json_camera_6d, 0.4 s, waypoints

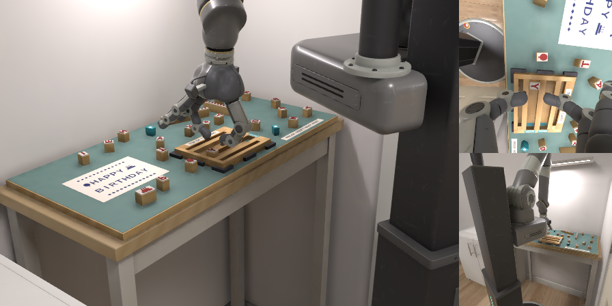R -31 -28 1247, -5 90 44, -80 -30 51, 27, tips 0 -26 158, 30 124 158, 0 24 160, -30 124 158. Base. Camera 1387, -1 -92 -39
{"arm": {"position": [-0.031, -0.028, 1.247], "rotation": [-0.593, 0.327, -0.736, -0.803, -0.302, 0.514], "gripper": 0.027, "thumb": [0.000, -0.026, 0.158], "index": [0.030, 0.124, 0.158], "middle": [0.000, 0.024, 0.160], "ring": [-0.030, 0.124, 0.158]}, "base": [0.000, 0.000, 0.000]}

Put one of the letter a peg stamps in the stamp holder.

{"arm": {"position": [0.054, -0.077, 1.339], "rotation": [-0.212, 0.388, -0.897, -0.976, -0.129, 0.175], "gripper": 0.029, "thumb": [0.000, -0.027, 0.158], "index": [0.030, 0.125, 0.157], "middle": [0.000, 0.025, 0.160], "ring": [-0.030, 0.125, 0.157]}, "base": [0.000, 0.000, 0.000]}
